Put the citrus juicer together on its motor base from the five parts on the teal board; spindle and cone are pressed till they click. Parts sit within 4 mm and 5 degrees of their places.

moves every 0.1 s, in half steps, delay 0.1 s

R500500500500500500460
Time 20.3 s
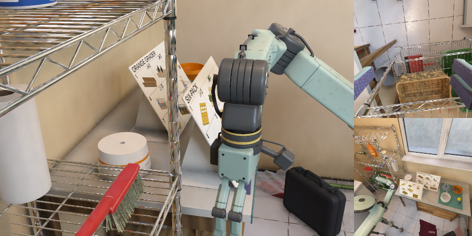C524 R522607385500600500461500408120e556554468

R502492510500496500460e500510509
R505480526500492500460e498526525
R508466549500486500460e500538539
R512452569500478500460e514530548
R513444580500476500460e530516550
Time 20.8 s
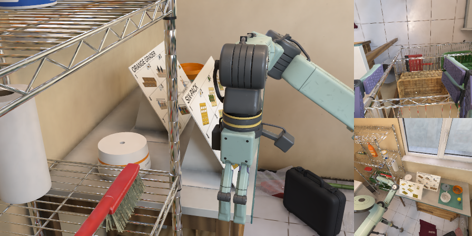C524 R524600395500600499471499404089e557561476

R513442581502474499460e538506547
R515442581502474499460
R515442581502474499461
R515444579502474499500
R512448573502476499500e536494528
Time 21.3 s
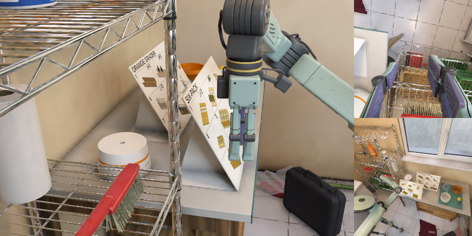C524 R527584417499600499495499400043e567563488

R510458559502482499500e542478521
R508472538502488499500e535476511
R504486520e521484504
R500496509502498499500e509492500
hold
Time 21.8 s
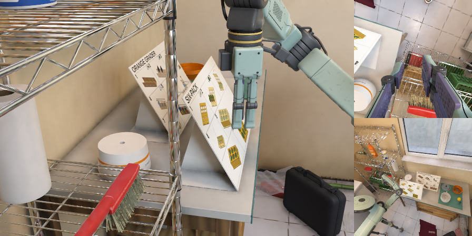C524 R529578426500600500505500400032e575559492

R500500500
hold
B500499500
B501496500
B503492500
B505488500
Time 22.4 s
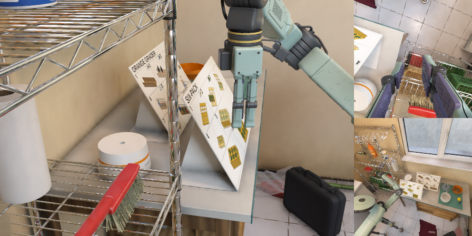C524 R529578428500600500505500400032e575559493

B506484500
R500500500 B507480500
B508477500
B510474500
B511471500
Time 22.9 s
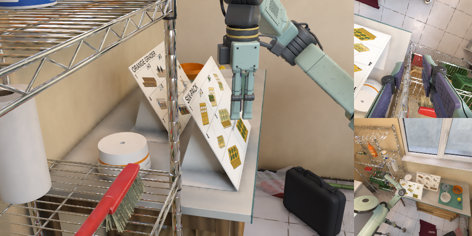C524 R530578440500600500505500400032e575559505

B512468500
B513465500
B513463500
B514461500
B515459500
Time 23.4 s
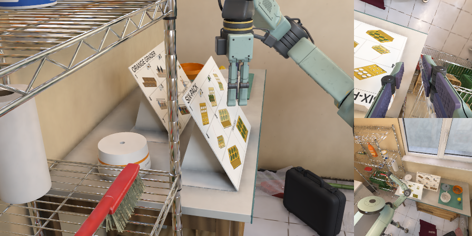C524 R531578461500600500505500400032e576559526

B515458500
B516456500
B516456500
B517455500
B516456500
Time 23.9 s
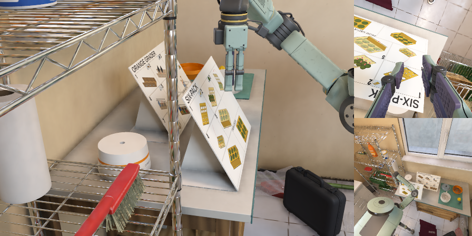C524 R532578486500600500505500400032e577559551

B516456500
B515457500
B515459500
B515459500
B514461500
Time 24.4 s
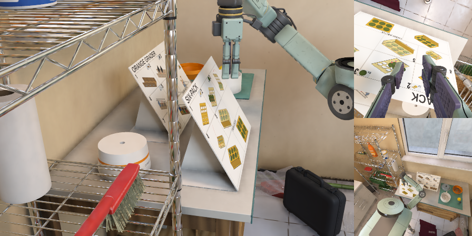C524 R533578510500600500505500400032e579559576

B513463500
B513466500
B512470500
B510472500
B509475500
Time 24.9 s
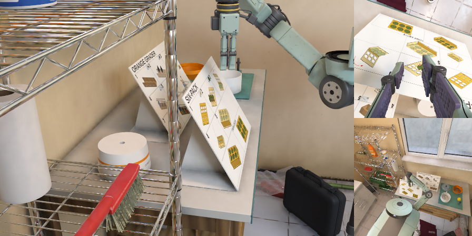C524 R534578529500600500505500400032e580559595

B508478500
B506482500
B505486500
B504490500
B503493500
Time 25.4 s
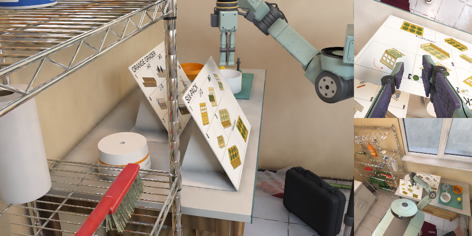C524 R535577539500600500505500400032e580559604

hold
hold
hold
hold
hold
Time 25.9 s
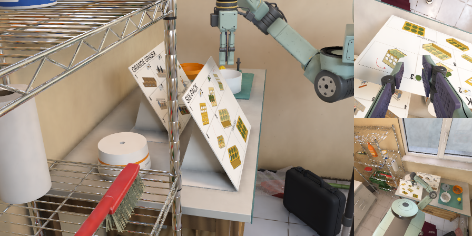C524 R535578540500600500505500400032e580559605

R504502520500492500500e514504511
R507506541500484500500e530506524
R511508565500474500500e548508536
R513510581500466500500e561510539
R515512589500464500500e567512539
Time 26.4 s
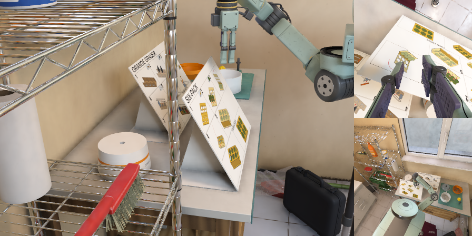C524 R537579553500600500524500403032e590561612

R513512590500464500500e565512535
R508514588502464499500e558510529
R505518587502464499500e554512524
R502520584502464499500e548516521
R498522586500462500500e540518517
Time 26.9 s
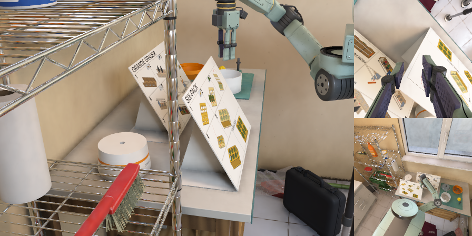C524 R538584577500600500555500416032e605565620

R494524586500462500500e535516515
R491526585502464499500e541498508
R490528583502464499500e542486501
R488528584501462502500e532498504
R488530584501462502500e523500503
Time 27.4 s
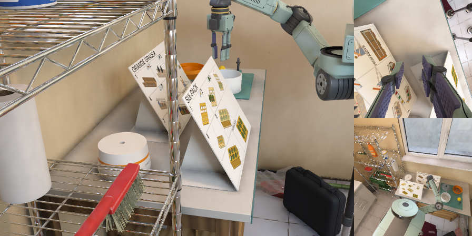C524 R536591600500600499580499440032e615566623

R487532586503462501500e516510506
R489530585503464501500e506518508
R490530583501464502500e509510505
R489530585501462502500e508506503
R490530587503462501500e496516506
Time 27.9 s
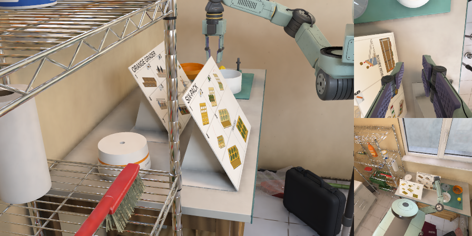C524 R533599623500600499596500472032e618569624

R488532584502464499500e486526508
R489534585502462499500e483528507
R490532583501464502500e485526506
R490530583501464502500e483510501
R488532584503462501500e479498496
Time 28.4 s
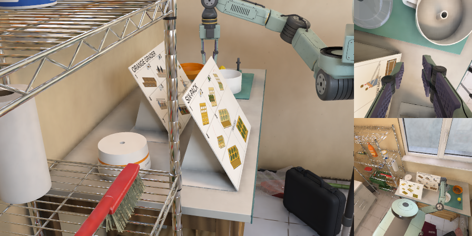C524 R530608646500600499600500505032e613575626

R488532584503462501500e472504497
R490530576503466501500
R491526569503470501500
R493520549501476502500
R495512528500486500500
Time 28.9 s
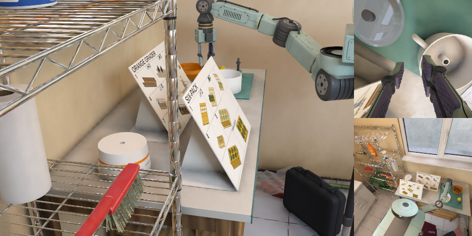C524 R528616666500600499594500535032e605578625

R497504512502494499500
R497500503
hold
hold
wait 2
R497500499
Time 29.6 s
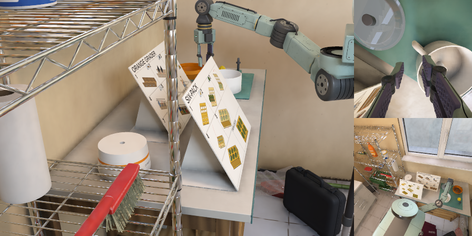C524 R528616668500600500593500537032e604579625

hold
hold
hold
R510508487
R521518473
R532530464e565512515
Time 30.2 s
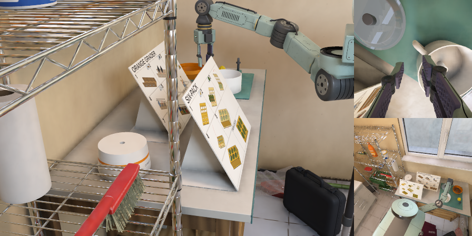C524 R529617666500600500593500537032e608580626

R533538462500500500490e565512513
R523548473e548522510
R510554487498500501487e526530509
R503546497e511522506
R500528500
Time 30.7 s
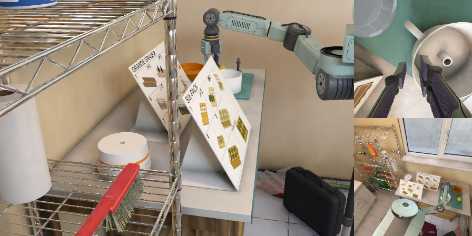C524 R534629659500600500593500537018e619585629

R500512500
R500504500
hold
R500500500500500500482
hold
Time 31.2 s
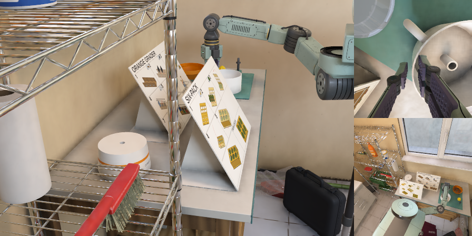C524 R535632659500600500593500537018e619586629

hold
hold
hold
hold
hold
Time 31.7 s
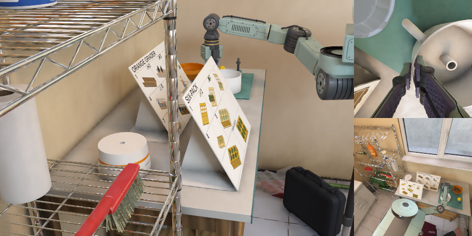C524 R534632659500600500593500537005e619586629

hold
hold
hold
R499480498
R497458493500504500500
R486446478499514498500
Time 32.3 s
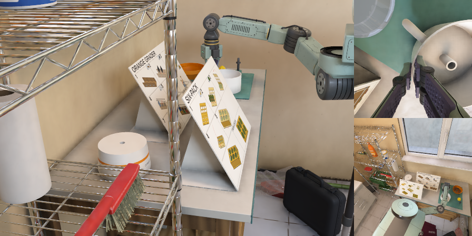C524 R534629659500600500593501537005e618584629

R474446459499526498500
R464448446499534498500e470466487
R460450443497538499500e469466485
R457452442497538499500e462468484
R454450444497538499500e457468482
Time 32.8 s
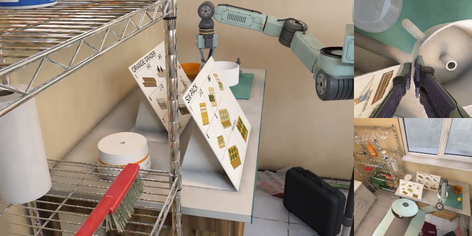C524 R526615646500600498600500509005e610576626

R453448446497538499500e454468479
R450446450498538501500
R449446452498536501500
R446442451498538501500
R447442449498538501500e445464463
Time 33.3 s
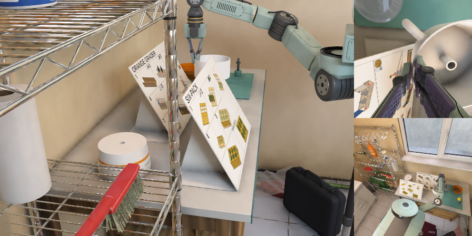C524 R513601632499600496596500474005e596568619

R447442449500538500500
R448442446500538500500
R451446443498538501500
R459452440498538501500
R461456434499540503500e467472460
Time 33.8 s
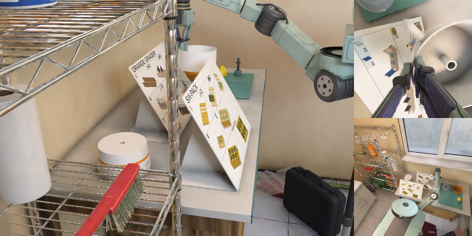C524 R499586617497600495581499441005e582560607

R465462430501538502500e475472463
R471468428498538501500e476476465
R477472421498538501500
R483478420498538501500
R488482416498538501500
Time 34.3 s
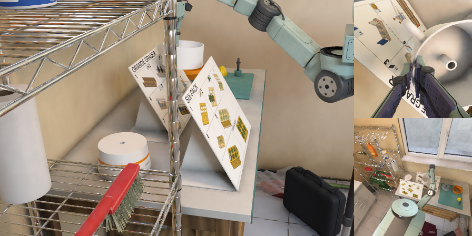C524 R491577597494600497554500416005e576554598

R491488408498538501500
R494494407500538500500e486496482
R497496403499538498500e477504482
R497500403497538499500e475508483
R498504405497540499500e477500477
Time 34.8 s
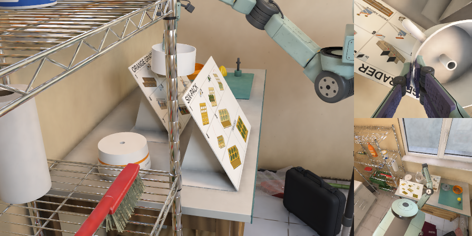C524 R489574572492600499520501402005e572553593

R499508407499540498500
R496508406499538498500e466506467
R492512412498538496500
R489518413498538496500
R487522419497538497500
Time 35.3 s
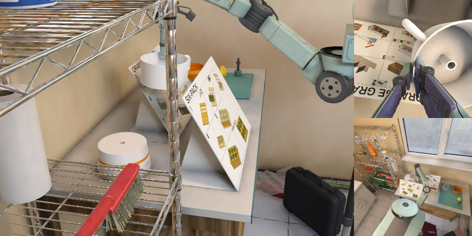C524 R488577547495600502483501401005e564553583

R484526422497538497500
R477534427497538497500
R472542429497538499500e469510453
R468546437497538499500e469514454
R465550439497538499500e466522452
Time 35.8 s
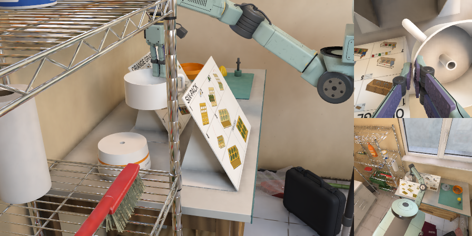C524 R482587526498600502449500414005e554557570

R460556443497538499500e466526452
R460560443497538499500
R462556449498536501500
R466550452498534501500
R476534465498524501500
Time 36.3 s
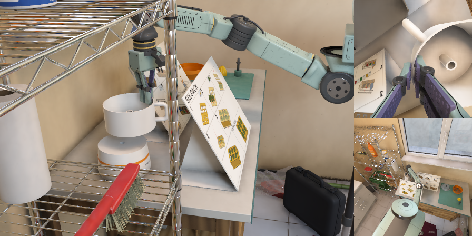C524 R472602511500600501422501437005e546565556

R486520478498514501500
R494506492498506501500
hold
hold
hold
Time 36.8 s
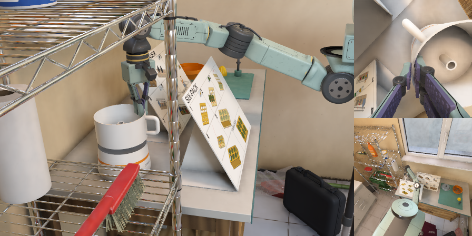C524 R470606507501600500416501445005e544567553

R498510501499502503500
R497520499
R498522501
R498516501
hold
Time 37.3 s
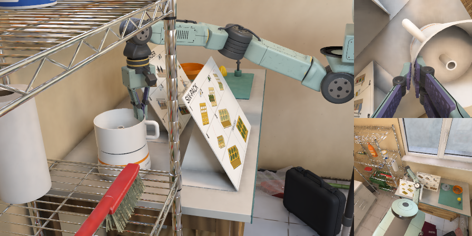C524 R469611507500600500416500446005e544569555

hold
hold
R500500500500500500514
R500500500500500500511
hold
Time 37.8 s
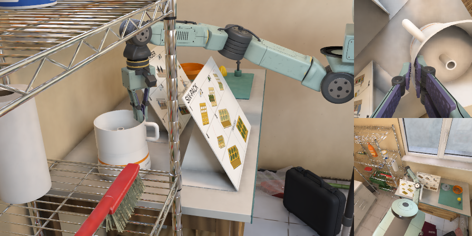C524 R469611507500600500416500446014e544569555

hold
hold
hold
R500480500500500500519e503486488
R503460501
R506452508
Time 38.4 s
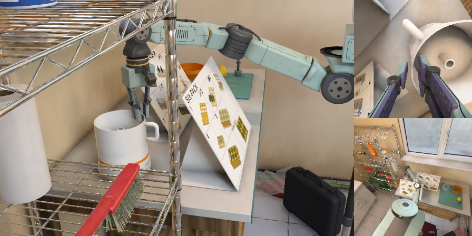C524 R469607507500600500416500446024e545567553

R510458524
R523466553
R536474578e533472582
R545482594502500499500
R547488597
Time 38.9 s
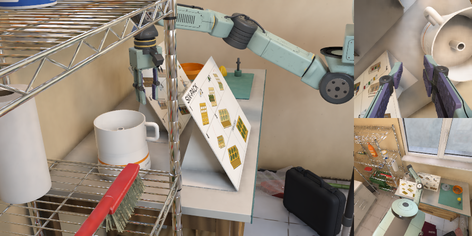C524 R477598523499600500416500446036e551560568

R546494600
R546496600499498498500e548506590
R547496604e551510587
R547496604
R548498601502498499500
